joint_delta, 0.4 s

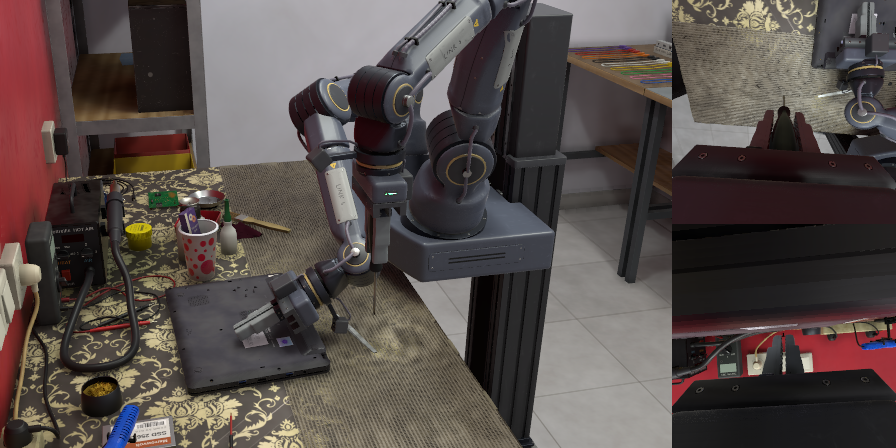R joints -49 98 25 61 -121 74 -54, 467 310 45, 90 6 -44, -6 100 0, 4. L joints -9 -1 -48 105 -18 64 -33, 291 474 253, 0 0 -100, 0 -100 0, 26. Torso joints 498. Base. Camera 588 1452 747, -22 -89 -41, -97 23 1

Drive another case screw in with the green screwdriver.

R500507498496498497504502 L499498501498499503501474 T499 B500500500
